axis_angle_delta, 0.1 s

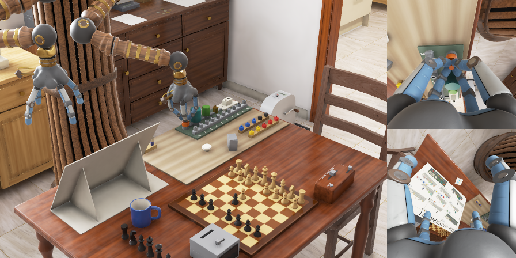R 450 -498 1089, 0 0 -100, 0 100 0, 195, tips 0 -110 179, 109 0 179, 0 109 179, -109 0 179. L 491 126 832, 0 13 -99, -72 -69 -9, 9, tips 0 13 178, 13 -1 178, -1 -15 179, -15 0 179. Base. Camera 2087 -1455 2042, -61 62 -49, 72 70 -1

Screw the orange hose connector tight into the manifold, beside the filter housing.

right position: 0.0 0.0 0.0; rotation: -0.63 -0.78 0.02 0.1; thumb: 0.0 0.0 0.0; index: 0.0 0.0 0.0; middle: 0.0 0.0 0.0; ring: 0.0 0.0 0.0
left position: 0.0 0.3 0.1; rotation: 0.00 0.14 -0.99 26.2; gripper: 0.0; thumb: 0.0 -1.8 -1.1; index: -2.6 0.3 -1.8; middle: 0.2 3.0 -2.0; ring: 3.0 -0.2 -2.1
base: 0.0 0.0 0.0
